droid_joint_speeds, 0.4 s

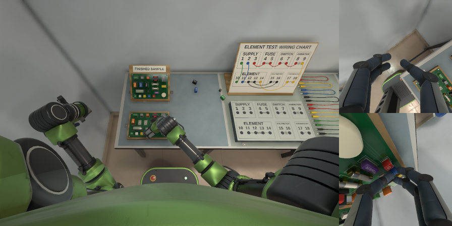R joints -43 -6 98 -8 -58 -98, 367 128 3, -11 62 -77, -88 30 37, 2, tips 0 -13 145, 12 11 147, -12 2 144. L joints 35 -13 142 26 -100 105, 363 401 202, 13 40 -91, 74 -65 -17, 19, tips 0 19 145, 12 -18 147, -12 -18 147. Torso joints 667. Base. Head 0 65. Camera 92 1 851, 42 0 -91, 0 -100 0

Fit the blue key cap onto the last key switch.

[0.00, 0.00, -0.03, 0.00, 0.03, 0.01, 1.00, 0.000, 0.016, -0.008, 0.000, -0.007, -0.005, 0.000, -0.013, -0.005, 0.00, 0.00, 0.00, 0.00, 0.00, 0.00, 0.85, 0.000, 0.000, 0.000, 0.000, 0.000, 0.000, 0.000, 0.000, 0.000, 0.000, 0.000, 0.000, 0.000, 0.00, 0.00]
